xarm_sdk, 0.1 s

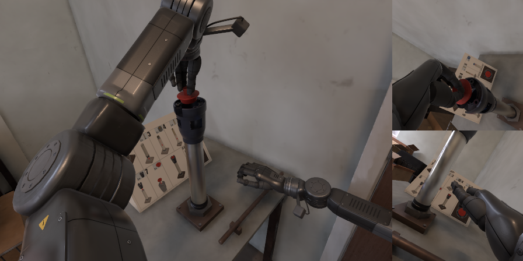R 548 -165 110, 56 44 -70, 64 31 71, 0, tips 65 95 80, 23 80 105, 5 84 111, -14 79 106, -32 68 91. L 612 -18 486, 17 3 -98, -92 35 -15, 1, tips 13 -38 124, 20 -43 121, 0 -65 128, -12 -50 121, -28 -52 109. Base. Camera 117 183 665, 80 -33 -50, -42 -90 -7
right.set_servo_cartesian([548.2, -165.2, 110.1, 134.7, -6.1, 122.1])
right.set_gripper_position(0)
right.move_thumb(64.9, 95.2, 80.0)
right.move_index(23.0, 80.3, 104.5)
right.move_middle(4.9, 84.1, 111.1)
right.move_ring(-13.7, 78.5, 106.0)
right.move_little(-31.5, 68.5, 91.0)
left.set_servo_cartesian([612.4, -17.7, 486.4, -171.4, 5.2, -110.0])
left.set_gripper_position(6)
left.move_thumb(12.5, -38.3, 123.9)
left.move_index(20.2, -42.7, 120.6)
left.move_middle(-0.1, -65.2, 127.9)
left.move_ring(-12.3, -50.1, 121.1)
left.move_little(-28.0, -52.2, 109.3)
base.move(0.0, 0.0, 0.0)

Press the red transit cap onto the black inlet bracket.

right.set_servo_cartesian([548.4, -165.1, 109.9, 134.8, -6.0, 122.1])
right.move_thumb(64.2, 95.8, 80.0)
right.move_index(23.4, 81.0, 104.7)
right.move_middle(4.9, 84.5, 111.0)
right.move_ring(-13.7, 78.4, 105.9)
right.move_little(-31.5, 68.6, 91.0)
left.set_servo_cartesian([608.9, -19.1, 482.9, -169.7, 8.3, -109.8])
left.set_gripper_position(0)
left.move_thumb(24.1, -62.1, 113.4)
left.move_index(19.8, -39.7, 118.6)
left.move_middle(5.2, -39.2, 113.5)
left.move_ring(-12.3, -50.0, 121.1)
left.move_little(-27.9, -52.2, 109.4)
base.move(-0.1, 0.0, 0.0)
